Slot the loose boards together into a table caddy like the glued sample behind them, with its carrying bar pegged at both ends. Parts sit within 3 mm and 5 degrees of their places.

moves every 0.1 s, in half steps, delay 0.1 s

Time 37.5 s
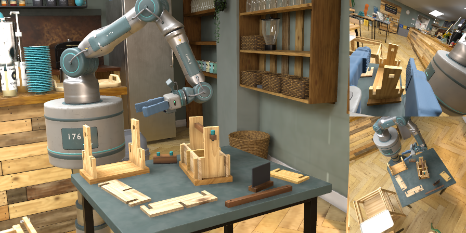C512 R461567620404518479478496597079e477474655

R486492493505528471500
R490498493505526471500
R494500490504526470500
R499502488502526470500
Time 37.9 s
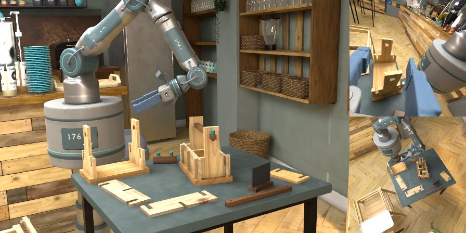C512 R459565618408539499497494600079e468465649

R501500485502526470500
R505498482499526470500
R508498479497528470500
R510500476496528469500
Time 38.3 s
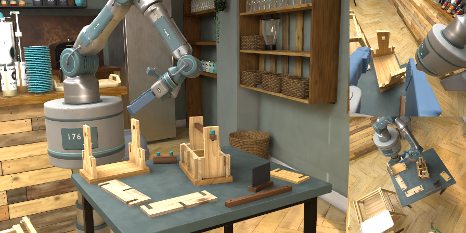C512 R459565615420557517514492599079e459459644

R512502472495526470500
R512506468493526470500
R514514462492526471500
R514524458490526470500
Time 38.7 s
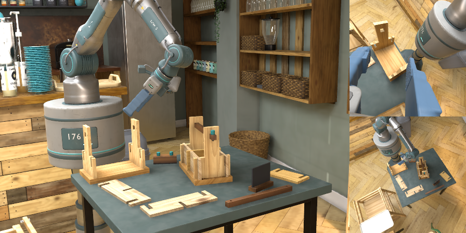C512 R462566609439574529532490594079e450455639

R514534454489526472500
R513542448488526471500
R511550443485526472500
R508558439484526474500
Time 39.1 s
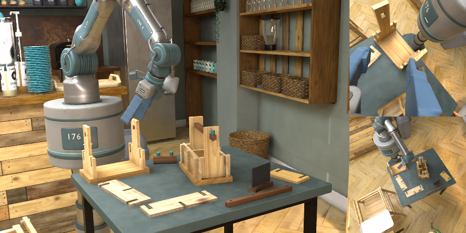C512 R466574599461586533547488587079e444455633

R506566436482528473500
R502570429481528475500
R498570425481526475500
R495566421479526476500
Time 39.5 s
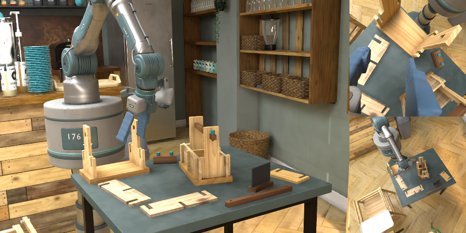C512 R467587585483595528562488578079e440460624

R489564420478528478500
R483558422479528480500
R481554426479524483500
R486542444484518487500
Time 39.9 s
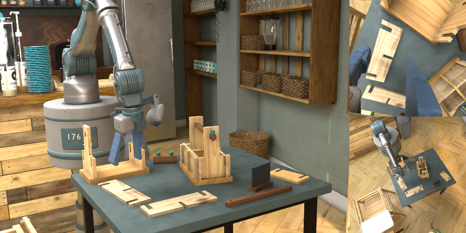C512 R466602568503599516574487566079e435467615

R489532468488510492500
R495520488493504496500
R496512500
hold
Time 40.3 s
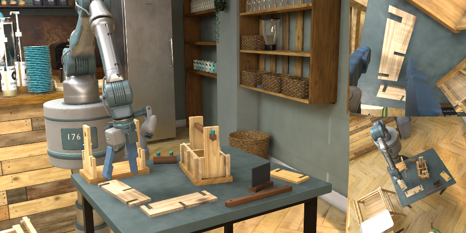C512 R464609559510599508579487560079e432471610

hold
hold
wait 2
R499508502
R499522502
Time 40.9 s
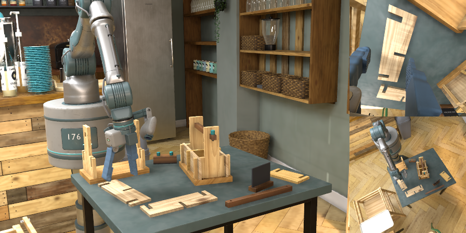C512 R463610559510599507579487560079e432472610

R499538502
R499546502501502498500
R499542502
R496534500
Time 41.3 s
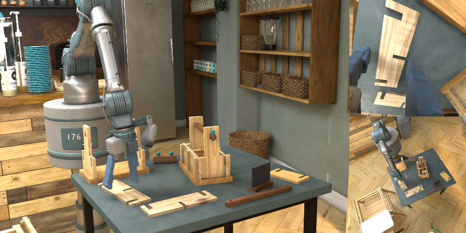C512 R464617559511599508579487559079e434477607

R496520500
R495510502
R497502501
hold
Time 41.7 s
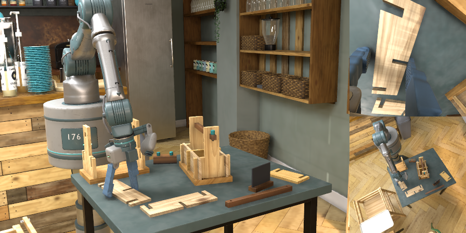C512 R463623559511599508580487559079e434481605

R499500502500500500478
hold
hold
hold
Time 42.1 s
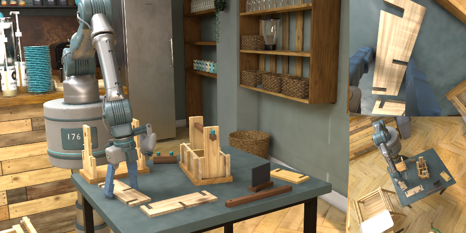C512 R463623558511599508580487559072e434481605

hold
hold
hold
R498494504
R500482504
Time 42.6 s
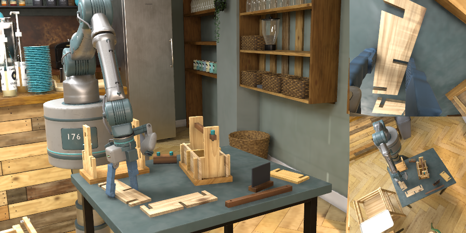C512 R463623559511599507580487559069e434481605

R501464503497498501500
R502452501493494501500
R508452497486490502500
R516458495479486503500
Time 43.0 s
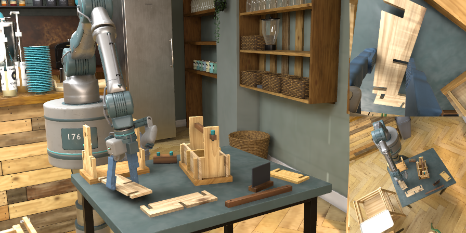C512 R464616559510599504578489562069e434476608

R526462493472480502500
R530466495470478501500
R535462497469478500500
R538458499470478498500
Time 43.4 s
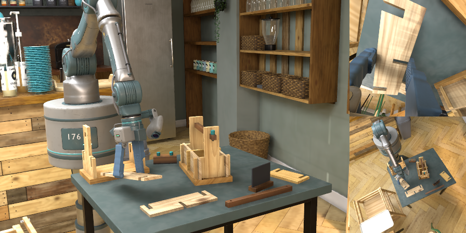C512 R470609557510599486568503573069e436468615

R545452505471476495500
R549450509471476490500
R555444514472476488500
R561442522476476486500
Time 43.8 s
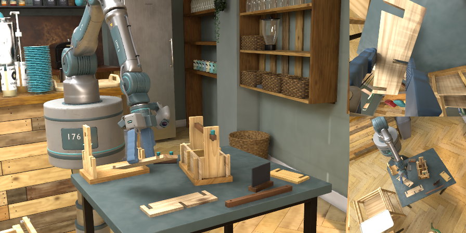C512 R480599558518593468555517582069e439461623

R564440532479474485500
R568440543479472483500
R570440553483472480500
R570442562488472478500
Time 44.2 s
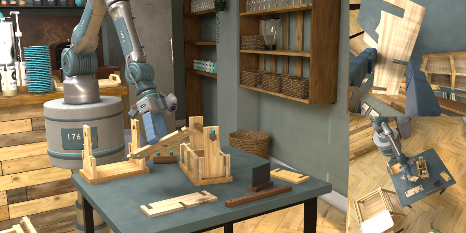C512 R494587564536584459541525588069e439453632

R567446572491470478500
R563448579493470479500
R561448584496470478500
R557446587498470477500
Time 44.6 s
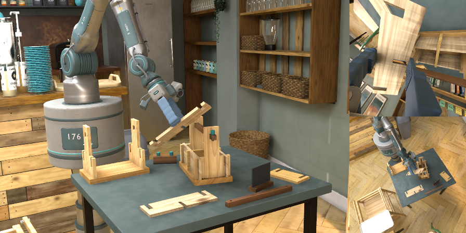C512 R508575578556574463526527593069e439447640

R552444589499472475500
R547440589499474475500
R543436589499476475500
R538436589502476474500
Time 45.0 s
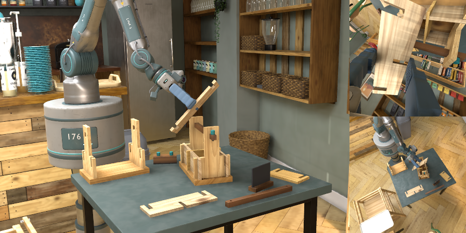C512 R519564597573563474512525596069e437442648

R533434590504476475500
R527434592506478474500
R522438594506478474500
R518448597509478473500
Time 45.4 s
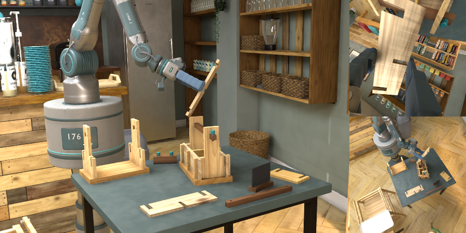C512 R526550615586549488501521598069e434437655

R512464600512476472500
R507482602513476471500
R503500600514478471500
R498516593515480474500
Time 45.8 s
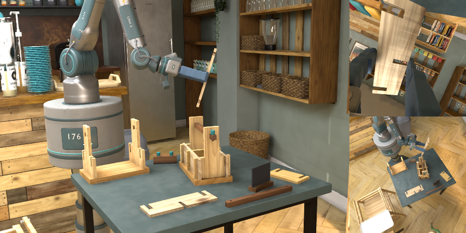C512 R529544636595531506489515598069e435437658

R493542580513484478500
R491566563512486481500
R492588547510488485500
R489598539511490488500
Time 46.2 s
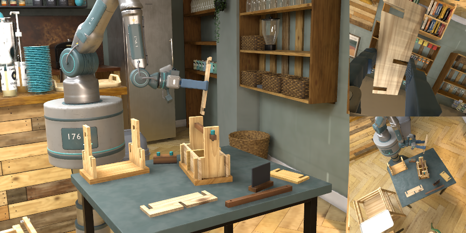C512 R528554651597516518480508598069e450448651

R488602537510492489500
R488602537510494489500
R488602537508494488500
R487598534509494491500
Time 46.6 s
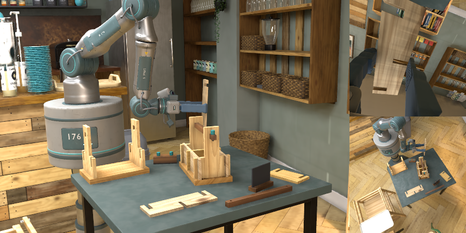C512 R526576659597506524475503597069e469474639

R488586528508494493500
R489570521504496496500
R492548512502498496500
R496526504
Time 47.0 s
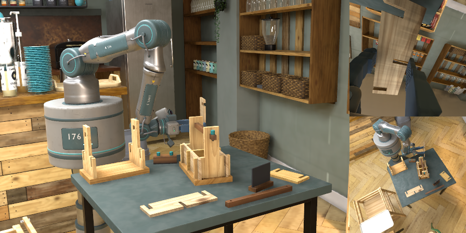C512 R525594664596500528472500596069e479500635

R499512502
R499508502501500503500
hold
hold
R499504502
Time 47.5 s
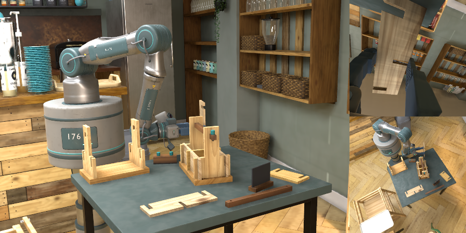C512 R524595664596498528472501596069e480504635

R501502503502500505513
hold
hold
hold
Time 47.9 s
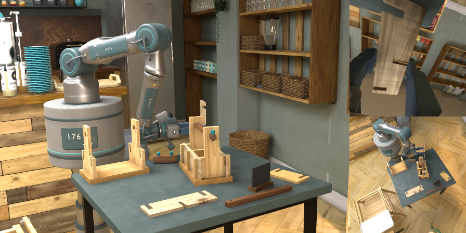C512 R525596664596500528472501596075e480503635

R497496501
hold
hold
R497496505
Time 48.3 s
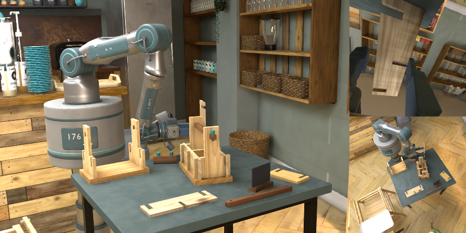C512 R525596664596500528472500596082e480504635

R495496509
R488498505
R480498499
R475498496
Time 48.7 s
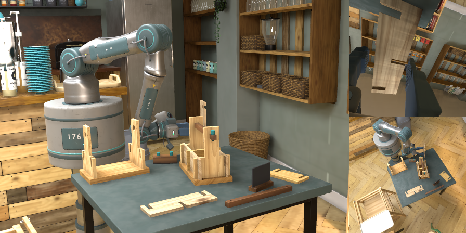C512 R523596665596501528472500596082e480504635

R473494495500500500491
R467482490
R463462488498500499463
R475428487496502500500
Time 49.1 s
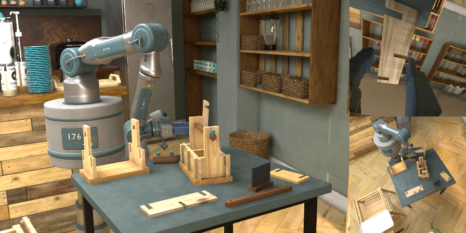C512 R517594663596501528472500596068e477503630

R494396490495504502469
R511374492495506502500
R520370492494508504495
R535388480489514504500
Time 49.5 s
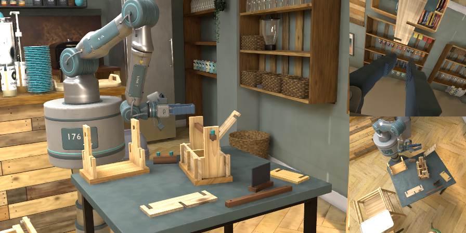C512 R517572660597503524475503597026e469481633

R553416466482522504500
R571450453479532507500
R582470445476542508500
R580478444475548505500
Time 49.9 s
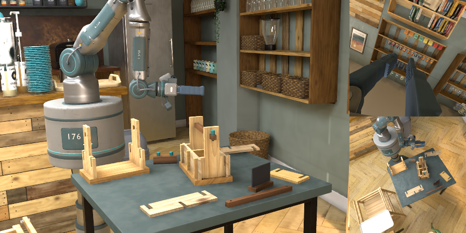C512 R530557652599510506493515599025e461457649

R574476446476550503500
R562468453481552502500
R549460460485552499500
R534454472490554497500
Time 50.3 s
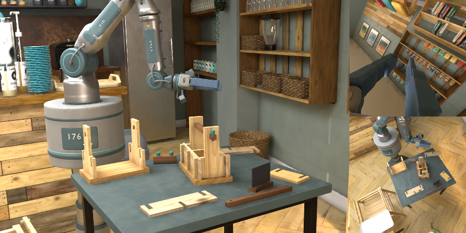C512 R545552641595510470526530592025e463453665

R523452485494554495500
R509458500500554491500
R495470511503554490500
R480486526507554490500
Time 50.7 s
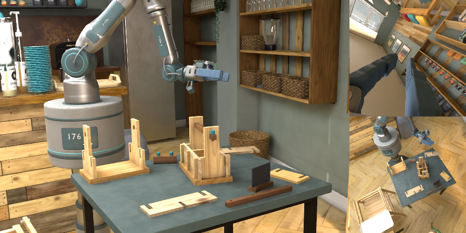C512 R549542638577505437559529575025e464450681

R469504538511552488500
R460526554513550487500
R450542564517548488500
R441558578522546488500
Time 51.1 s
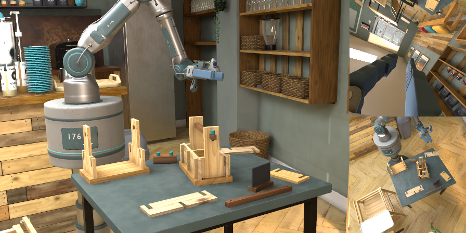C512 R543545647551506414584517551025e468454696

R435568584522546488500
R436576587522542488500
R442584583522534491500
R456600561516524495500
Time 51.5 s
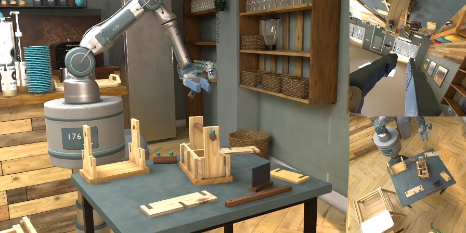C512 R530559664524518405597503525025e472462712

R473616536510516498500
R488630514
R495626502
R497600492
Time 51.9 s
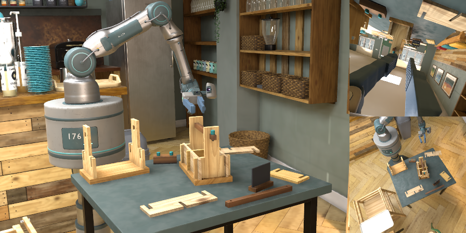C512 R526583671515523404599500515025e480478721

R497568487
R497534487
R498512490
hold
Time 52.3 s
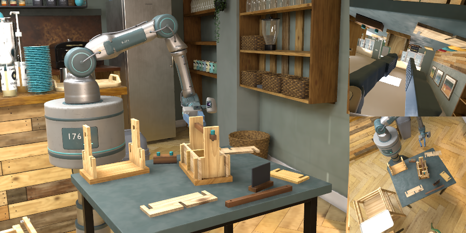C512 R526596669515523404599500515025e486491722

R499498497
hold
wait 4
R499498497
hold
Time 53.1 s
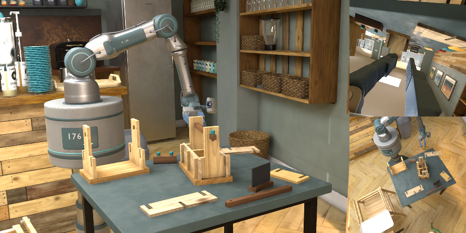C512 R526596669515524404599500516025e486491721

hold
hold
R510504498504496500530
R527510500510492498540
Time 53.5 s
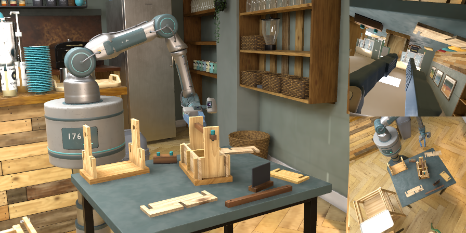C512 R526596668515524404599500516025e486491721

R549520500517484497540
R570528504523478498540
R579530508527474500523
R583528513529472501500
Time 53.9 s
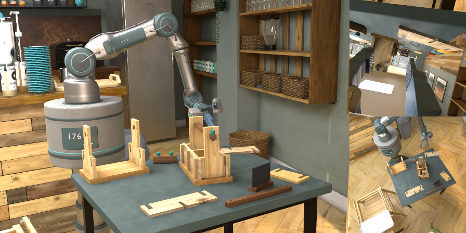C512 R538602669527536411596497527078e487490718

R581524516528470503500
R580520520526468502500
R575518524525466504500
R570516526525466504500
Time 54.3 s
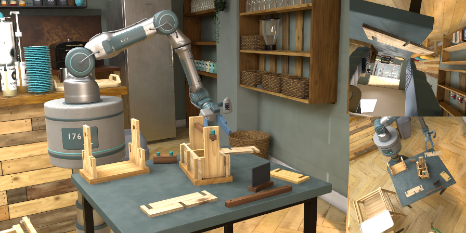C512 R555607673543552426588492546080e488488712

R566512529524466505500
R561508531523466507500
R555506532522466509500
R549506531521464508500
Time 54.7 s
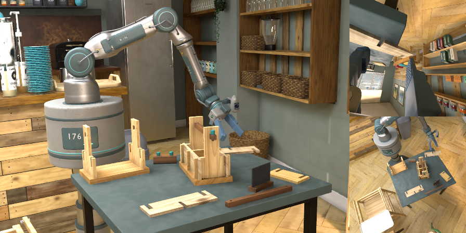C512 R569610679555564447576487564080e488485706

R542504532520464510500
R534502531519464512500
R528498530516464513500
R520498526514464512500
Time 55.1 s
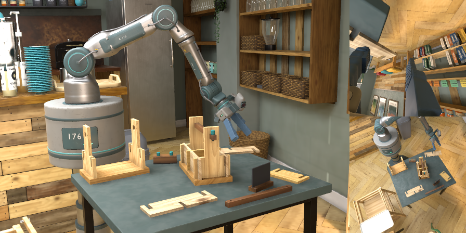C512 R578612685560574471559483579080e488483700

R512496524513464513500
R505496521512464515500
R497494514510464516500
R487494507509466518500
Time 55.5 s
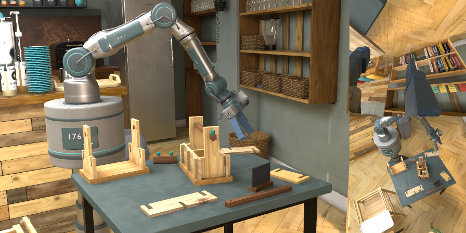C512 R580612690557582493539481590080e488481694

R479494501506466519500
R473494495505466521500
R464496486503468521500
R457498478502468523500
